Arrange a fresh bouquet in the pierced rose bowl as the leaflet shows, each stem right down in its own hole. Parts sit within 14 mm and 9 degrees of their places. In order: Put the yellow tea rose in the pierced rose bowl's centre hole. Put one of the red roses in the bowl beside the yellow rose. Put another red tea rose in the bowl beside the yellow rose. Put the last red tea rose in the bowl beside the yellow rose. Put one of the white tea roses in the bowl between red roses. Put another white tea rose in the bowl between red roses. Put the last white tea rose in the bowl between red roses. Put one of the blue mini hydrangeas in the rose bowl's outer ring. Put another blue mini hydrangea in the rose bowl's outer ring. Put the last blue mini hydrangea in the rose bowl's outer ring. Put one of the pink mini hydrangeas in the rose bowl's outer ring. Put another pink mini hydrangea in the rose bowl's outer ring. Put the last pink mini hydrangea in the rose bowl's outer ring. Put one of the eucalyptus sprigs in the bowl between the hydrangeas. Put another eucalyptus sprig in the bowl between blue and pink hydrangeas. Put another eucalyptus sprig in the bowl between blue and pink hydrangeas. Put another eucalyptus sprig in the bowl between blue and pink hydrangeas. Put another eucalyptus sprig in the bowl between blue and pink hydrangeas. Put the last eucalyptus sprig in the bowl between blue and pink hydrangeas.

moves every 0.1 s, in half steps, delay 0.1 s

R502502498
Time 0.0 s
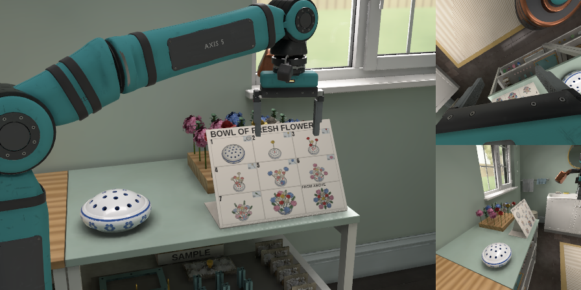C517 R535569492500600500400500499110

E495510
E484535
E467569
E452602
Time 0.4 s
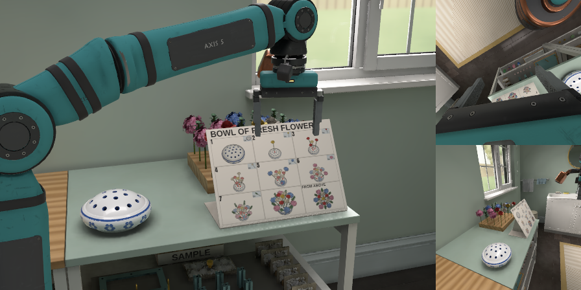C517 R535568492500600500400500499110

E442622
E442623
E450605
E466571
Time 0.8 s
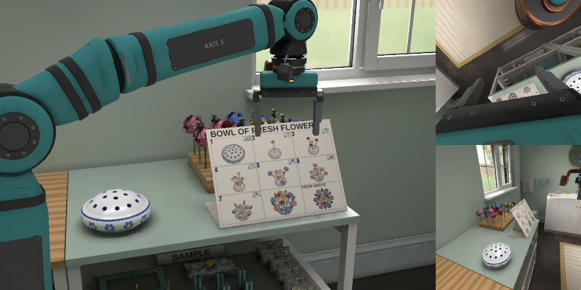C517 R535568492500600500400500499110

hold
hold
hold
hold
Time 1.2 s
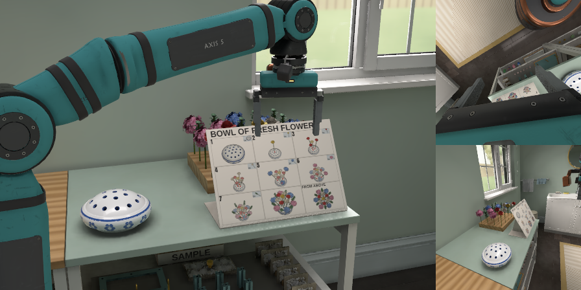C517 R535568492500600500400500499110

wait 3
B502497500
B505492500
B510485500
B515478500
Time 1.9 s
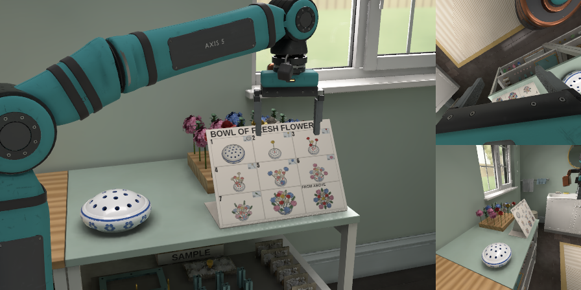C517 R537568493500600500400500499110

B520471500
B524464500
B527458500
B531453500
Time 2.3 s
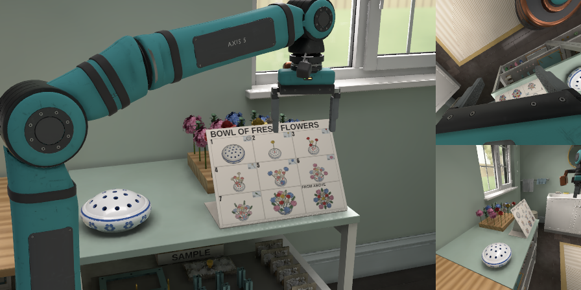C517 R549568502500600500400500499110

B534449500
B537445500
B539441500
B541438500
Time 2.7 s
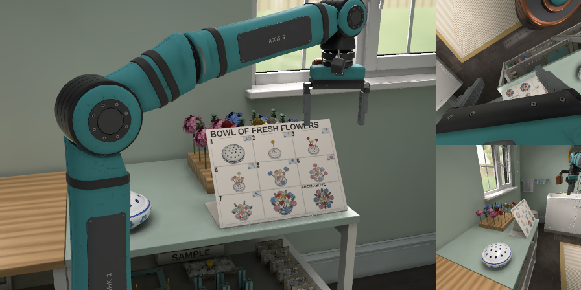C517 R570568516500600500400500499110

B542436499
B541435499
B541435499
B542437500
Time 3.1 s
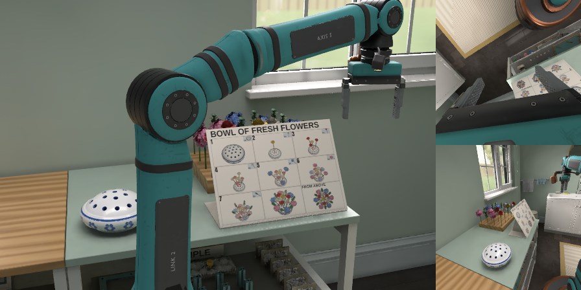C517 R596569533500600499400500499110

B542439500
B541441501
B538443501
B535447500
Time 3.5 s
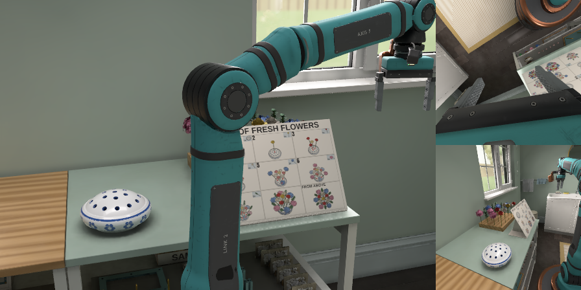C517 R620569549500600500400500499110

B532452500
B528458500
B524464500
B520471500
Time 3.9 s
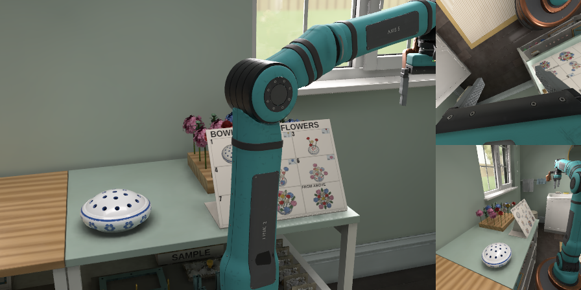C517 R638569562500600500400500499110

B516477500
B511484500
B506491500
hold
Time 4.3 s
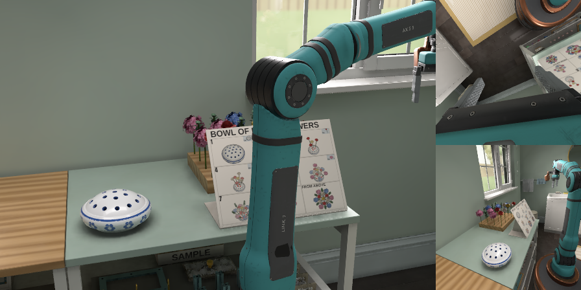C517 R646569568500600500400500499110

hold
hold
hold
R488486504500500500465
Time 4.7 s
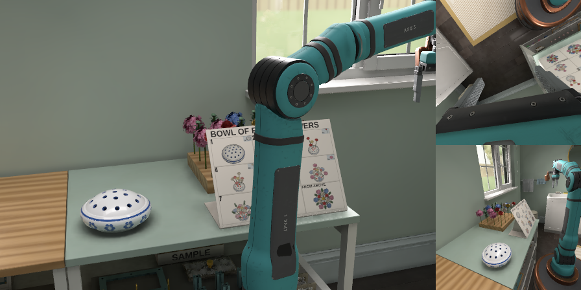C517 R647569568500600500400500499110

R474474512502502500500
R448468529
R426476545504504500500
R404492562504506500500
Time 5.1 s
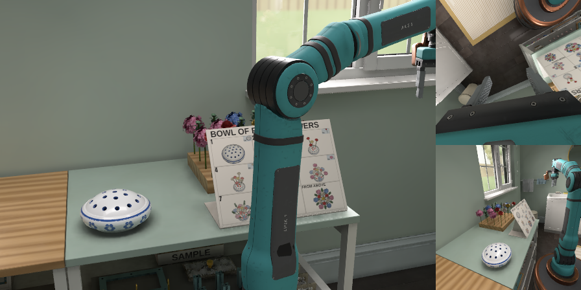C517 R642565571500600500400500500075

R390504570506506498500
R383514573508506500500
R382520575508506500500
R382522575508508500500
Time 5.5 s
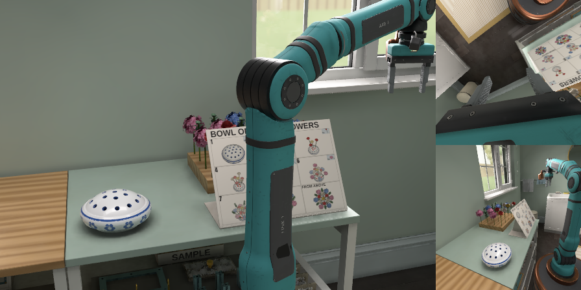C517 R624565584501600503400501503075

R383526575508508500500
R382526576508508502500
R381526576508506501500
R381526575506506502500
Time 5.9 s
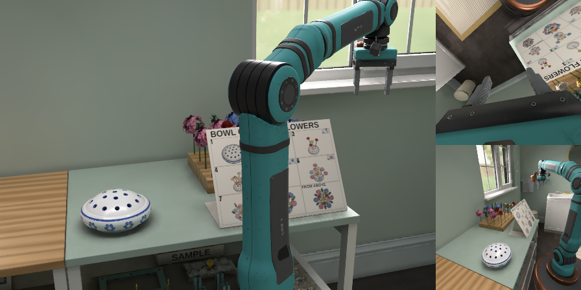C517 R604569597502600507400501508075

R382526574506506499500
R383526575508506501500
R381526577508506501500
R382526576508506501500
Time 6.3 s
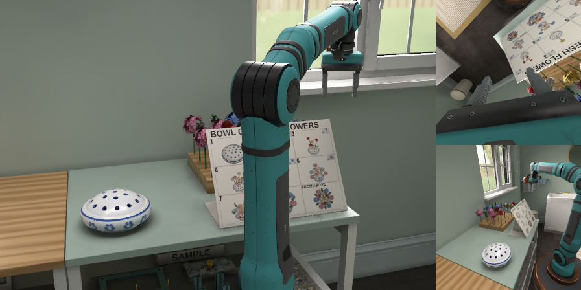C517 R584574610503599510401502512075

R383528577506508501500
R383530576508508501500
R382530578508506501500
R382530575508506501500
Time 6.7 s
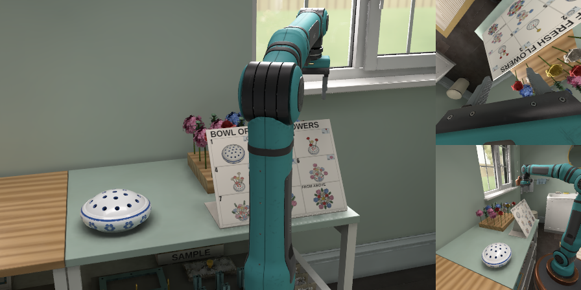C517 R564578623504599513401501516075

R383530576506506501500
R386534577506506501500
R388540578506506501500
R400548571506506501500
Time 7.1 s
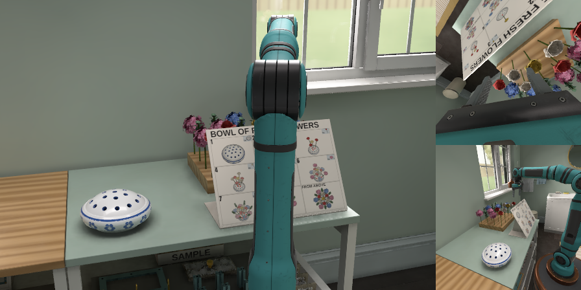C517 R547582635504599516402501519075

R415556562506506501500
R442552545
R467544528
R486526511
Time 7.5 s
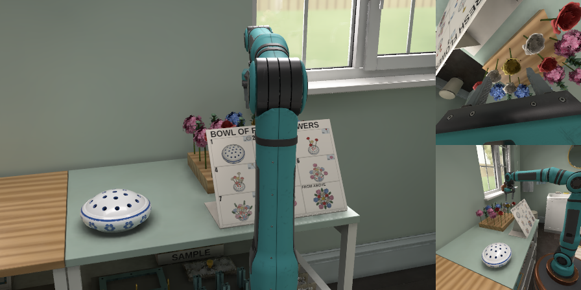C517 R531592647506598519403501523075

hold
hold
hold
hold
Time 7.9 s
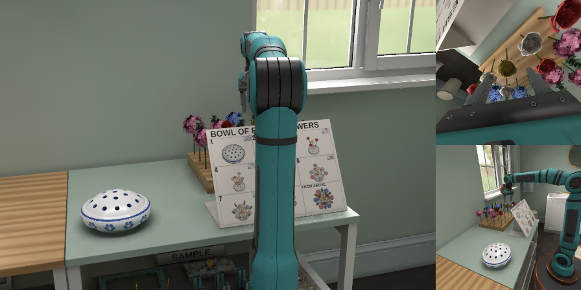C517 R530594648505598519403501523075

hold
hold
R501502496
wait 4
R505516503
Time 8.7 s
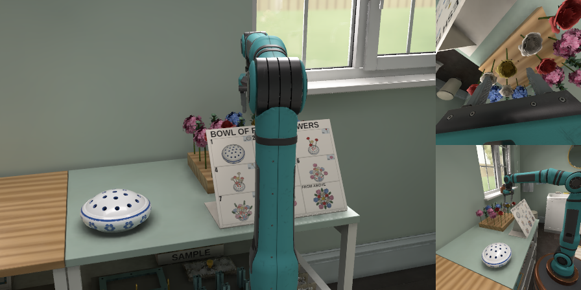C517 R530594648505598519403500523075

R510536506
R511562512
R509576514
R507572513
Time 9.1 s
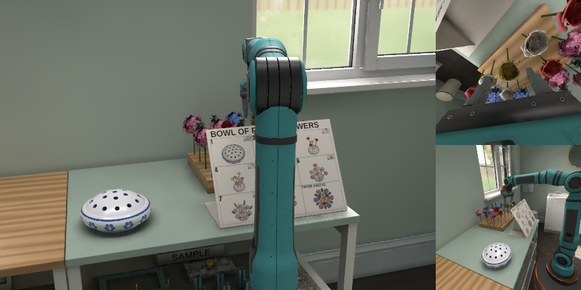C517 R532601649505598519403500523075

R504554509
R503530503
hold
hold
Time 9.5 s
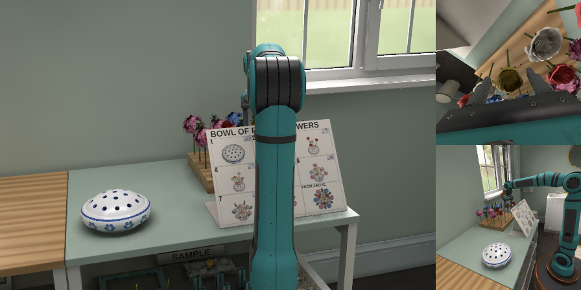C517 R533610651505598519403501523075

hold
R500500498500500502478
hold
hold
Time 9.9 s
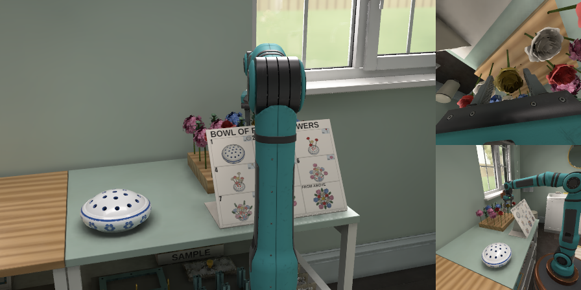C517 R532610651504598519403500523056

hold
R500498498
R500484498
R500466498
R500446498
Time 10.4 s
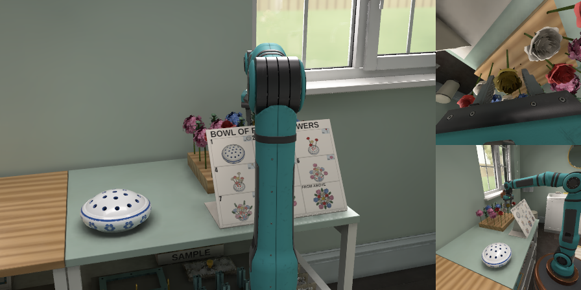C517 R532608651504598519403500523056

R499432496
R496424491
R487422480500500498500
R470430458497498497500
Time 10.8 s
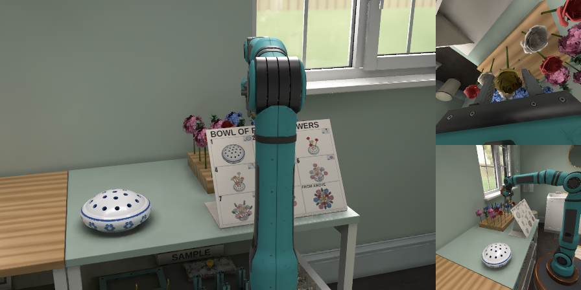C517 R532595650504598519403500523056

R452438435495496495500
R431452415
R416460408495496497500
R401472411496496499500
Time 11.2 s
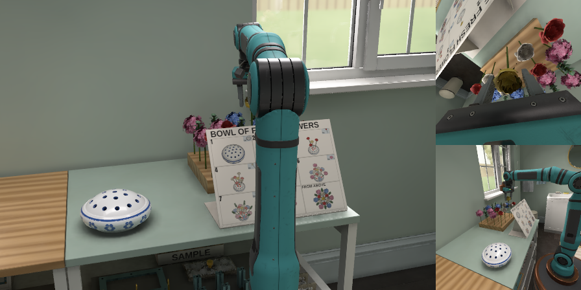C517 R522586638507598517402503521056

R392478417496494499500
R386482423496494501500
R382484428
R379484431498494502500
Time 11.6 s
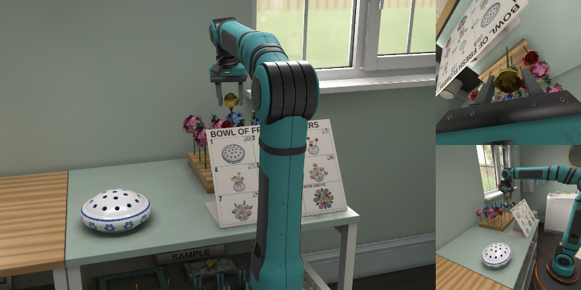C517 R506582626507598516402504518056

R378484433
R376486432499494504500
R376486433499494504500
R376486433499494504500
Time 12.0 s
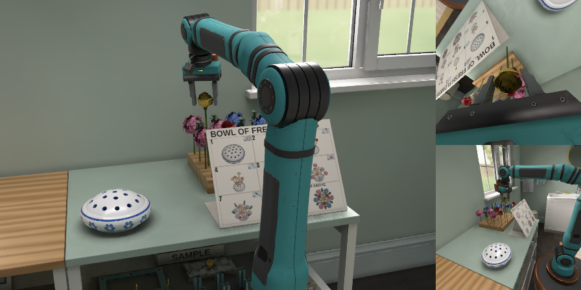C517 R482579614506599516401504515056

R377486433
R376486434501496504500
R376486434501494504500
R374486434
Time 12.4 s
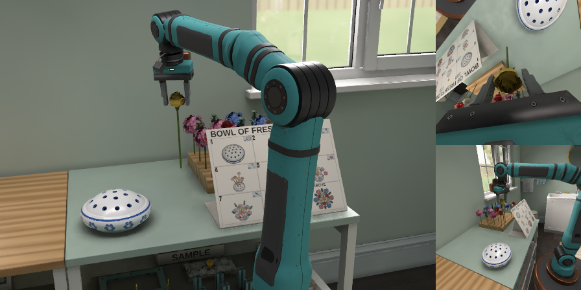C517 R462576603504599517401502512056

R375488434498494502500
R374490435498494502500
R374494435498494502500
R377500435498494504500
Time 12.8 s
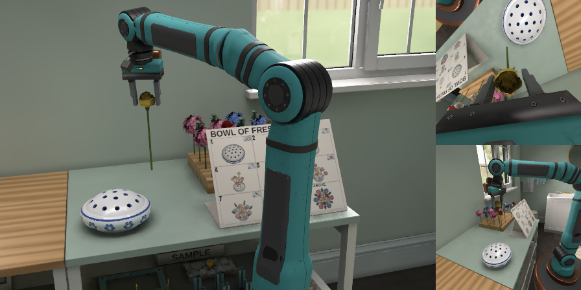C517 R441574592503599517400502508056

R382508438
R402524447498496504500
R425536459500496502500
R454542473
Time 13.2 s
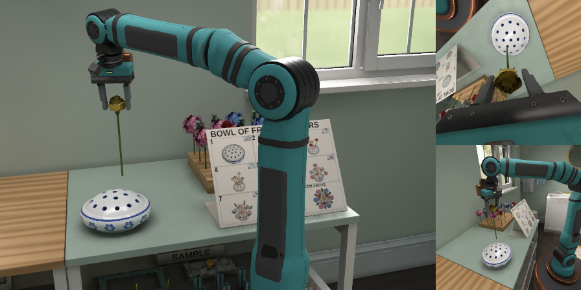C517 R423577583502599517400501506056

R477538485
R492526492
hold
hold
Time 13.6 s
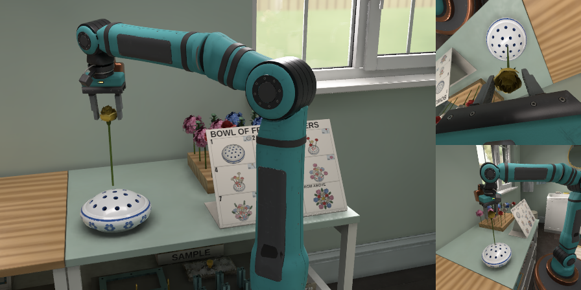C517 R420582581501599517400500505056

hold
R502516500498500498500
R502530502
R502542502
R502544500
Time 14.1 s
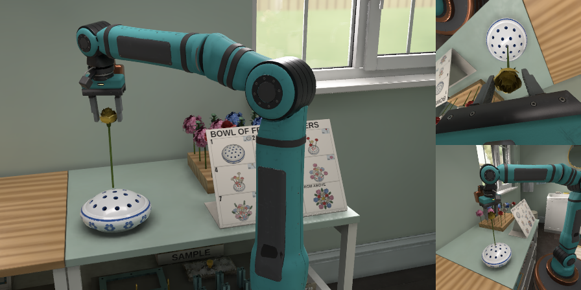C517 R420585582502599516400501505056

R504548498
R502554498500500500500
R502554498
R502544496
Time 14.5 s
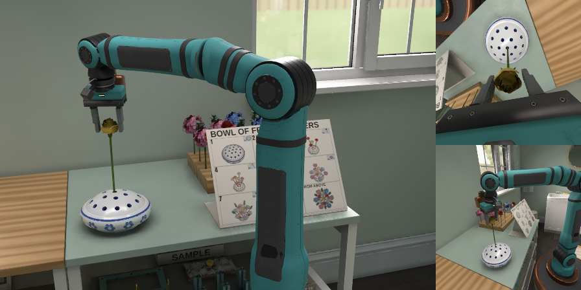C517 R420593582502599515400502505056

R502530496
R502520496
hold
hold
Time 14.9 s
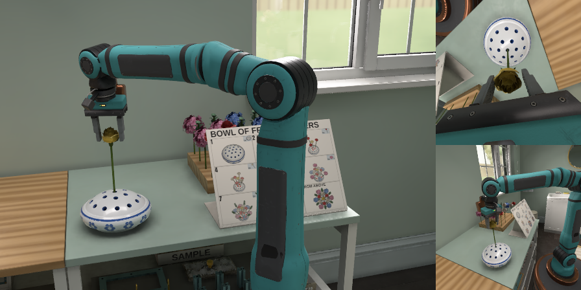C517 R420598582502599516400501505056

hold
R500510498498500500512
hold
hold
hold
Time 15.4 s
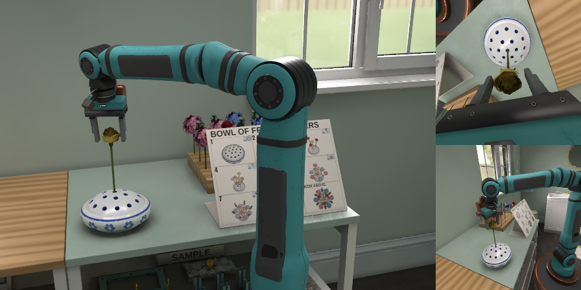C517 R420599582502599515400502505068

R502490496
R502474498
R502452500
R506432502502498500500
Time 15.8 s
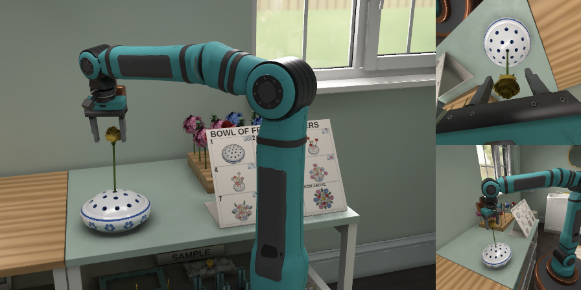C517 R420598582502599515400501505068

R517426511502494500500
R531430524502486500500
R554448542500478502500
R575466558500470502500
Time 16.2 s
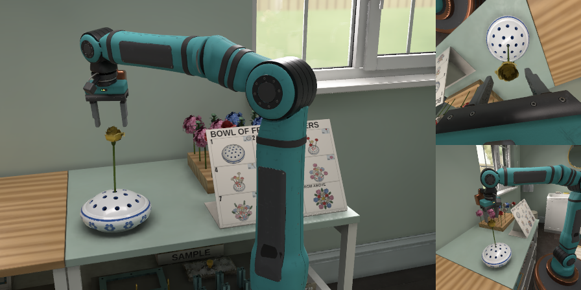C517 R423585585501599516400501500068

R595486569502464502500
R604500574502460500500
R608510575504458500500
R609514574504456501500
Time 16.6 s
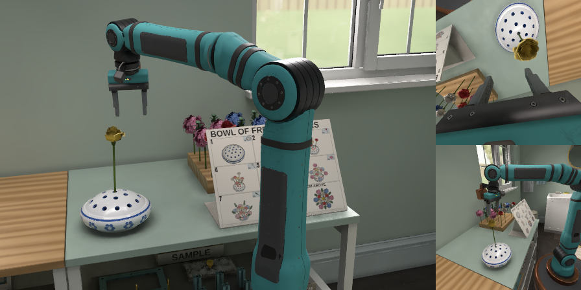C517 R438582597497599515402500479068

R609518574504456501500
R611520575504458501500
R611522574502458501500
R609522573502458501500
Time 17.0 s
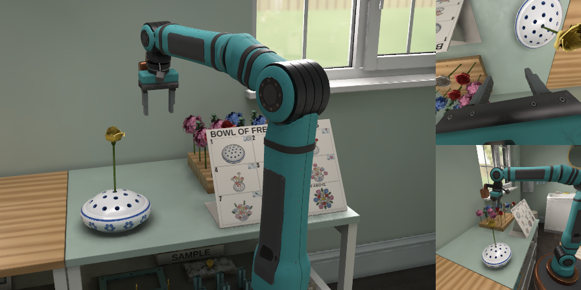C517 R457585610492598515411500455068

R608524573502458501500
R607524575504458500500
R607526573504458501500
R605532574503458500500
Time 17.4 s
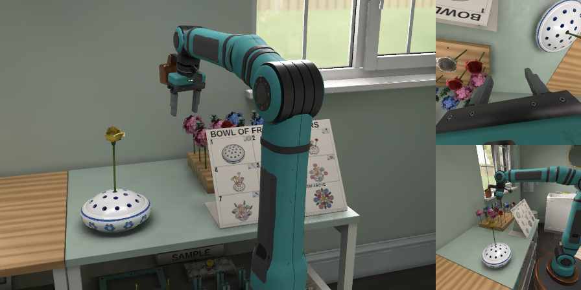C517 R475589623487598513425499434068

R597540569503462500500
R580550562503468500500
R558550545503476500500
R533546528
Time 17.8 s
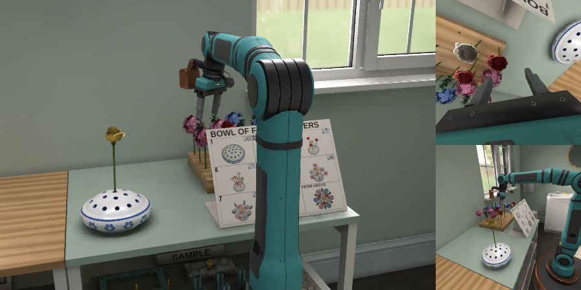C517 R491596635483598512442500419068

R514532512500494500500
R504518502
hold
hold
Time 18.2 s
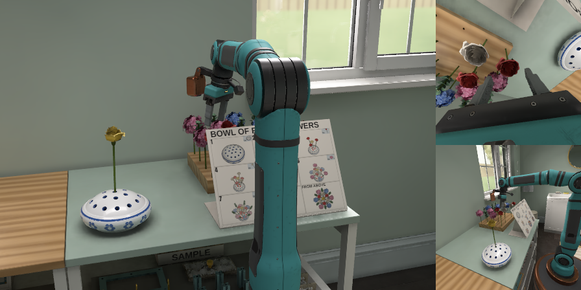C517 R494601638483598511445500416068

hold
R496516501502500499507
R491536504
R487564506
